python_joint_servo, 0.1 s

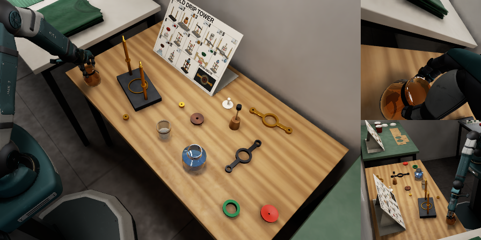R joints -40 44 106 -7 0, 502 385 71, 0 0 -100, 77 64 0, 46, tips 15 15 125, 24 76 125, 6 76 125. Torso joints 588. Base. Camera 185 -549 966, 39 41 -82, 72 -69 0
arm.servo_j([-0.691, 0.773, 1.847, -0.124, 0.003])
arm.gripper.move(0.046)
arm.move_thumb(0.015, 0.015, 0.125)
arm.move_index(0.024, 0.076, 0.125)
arm.move_middle(0.006, 0.076, 0.125)
torso.move(0.588)
base.move(0.000, 0.000, 0.000)

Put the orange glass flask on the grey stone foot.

arm.servo_j([-0.692, 0.773, 1.847, -0.124, 0.004])
arm.gripper.move(0.029)
arm.move_thumb(0.018, 0.043, 0.118)
arm.move_index(0.023, 0.062, 0.123)
arm.move_middle(0.005, 0.061, 0.121)
